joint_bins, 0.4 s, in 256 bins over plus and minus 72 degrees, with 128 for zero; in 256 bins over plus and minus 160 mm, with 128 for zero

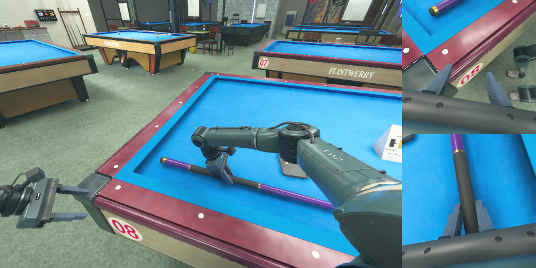R joints 71 33 -93 66 74 -105 -11, 464 -319 23, -40 -41 -82, -73 68 1, 25. L joints 75 54 -94 88 -52 49 -87, 504 166 102, 8 -72 -69, -98 7 -19, 62. Torso joints 372. Base. Head -24 36. Camera 109 -36 555, 74 -33 -59, -41 -91 0

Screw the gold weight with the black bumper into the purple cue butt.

126 127 128 125 127 130 128 137 130 129 124 119 126 140 138 143 128 128 128 128 128 128
